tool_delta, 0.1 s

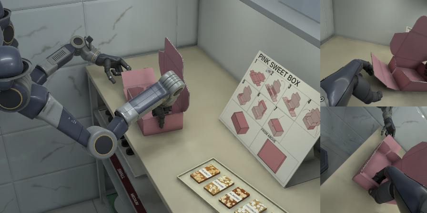R -2 943 1368, 8 100 -6, -34 8 94, 3, tips 16 37 123, 22 56 125, 5 55 122, -11 43 56, -22 42 51. L -167 928 1683, 42 59 -69, -87 4 -49, 55, tips 15 -12 124, 24 -82 125, 6 -81 125, -10 -40 66, -21 -39 59. Base. Camera 984, 0 54 84, 100 0 0

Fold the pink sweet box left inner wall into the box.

R501502504501501500497t506539477i497478489m501487493r501500500l500500500 L530499497493494513501t500499500i500500500m500500501r500500499l499500500 B500500500
